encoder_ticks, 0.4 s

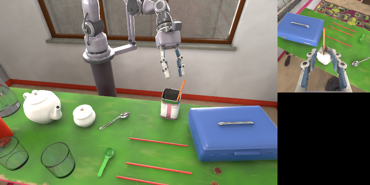R joints -33 8 135 -37 63 -123, 449 140 185, 67 -21 -71, -27 -96 3, 40. Camera 829 -202 519, -68 35 -65, 49 87 -4
1670,2137,3582,1623,2770,654,40

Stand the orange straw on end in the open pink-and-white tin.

1631,2051,3500,1608,2793,689,40
